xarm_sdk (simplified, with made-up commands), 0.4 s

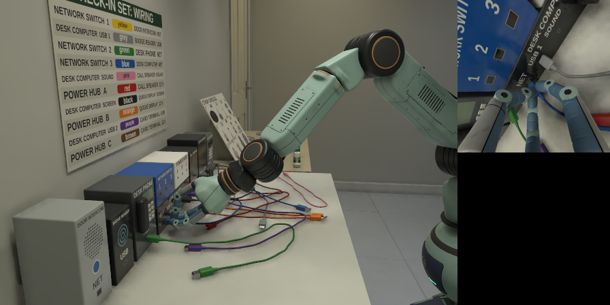R 675 217 38, 81 -1 -58, -58 2 -81, 3, tips 0 -2 143, 14 4 146, -12 4 146. Base. Camera 394 1000 381, 18 -96 -22, -98 -19 -1
arm.set_servo_cartesian([674.7, 216.6, 38.2, -125.5, 0.4, -91.1])
arm.set_gripper_position(19)
arm.move_thumb(0.0, -2.2, 143.1)
arm.move_index(13.7, 3.5, 145.8)
arm.move_middle(-11.8, 4.1, 146.3)
base.move(0.0, 0.0, 0.0)

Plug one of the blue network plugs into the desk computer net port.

arm.set_servo_cartesian([681.3, 216.9, 37.5, -125.5, 0.4, -91.1])
arm.set_gripper_position(0)
arm.move_thumb(0.0, 3.1, 140.1)
arm.move_index(-3.3, -2.2, 136.9)
arm.move_middle(5.8, -2.7, 136.3)
base.move(0.0, 0.1, 0.0)
